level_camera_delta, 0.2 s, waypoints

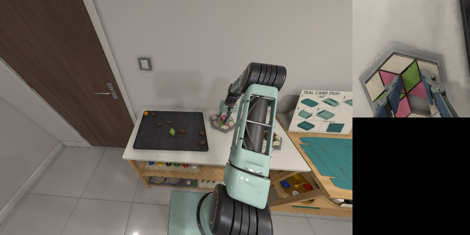R 344 669 582, 1 100 0, -100 1 2, 39. Base. Camera 714, 0 73 68, 100 0 0

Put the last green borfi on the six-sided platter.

R499494500500500500510 B500500500
